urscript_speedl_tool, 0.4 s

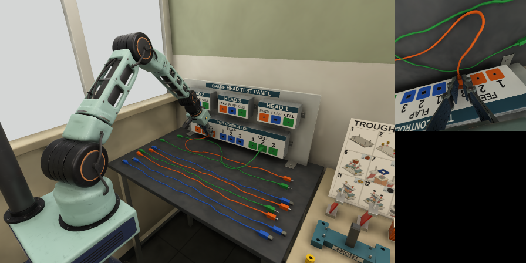R 47 493 1062, 35 82 45, -79 -1 62, 13. Base. Camera 570, -1 41 91, 100 3 0

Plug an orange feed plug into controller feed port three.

speedl(in_tool([0.000, -0.002, -0.002, 0.00, 0.00, 0.00]), a=5)
rq_move(210)
set_base([0.000, 0.000, 0.000])
